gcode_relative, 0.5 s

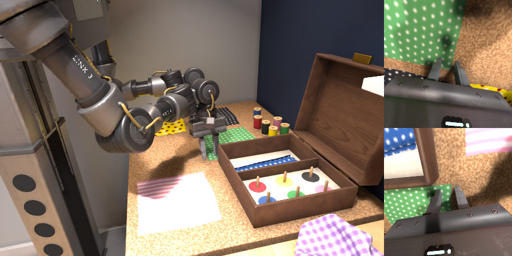R 416 8 14, 4 -13 -99, -96 -28 0, 32. L 393 171 14, 3 -16 -99, -99 -14 -1, 30. Camera 346 -706 461, 2 90 -44, 100 -5 -6

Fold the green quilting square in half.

T1 G91 G1 X0.2 Y0.2 Z0.4 A0.1 B0.3 C0.0 S25.6
T2 G91 G1 X-0.3 Y0.1 Z0.5 A0.1 B0.3 C0.0 S25.4
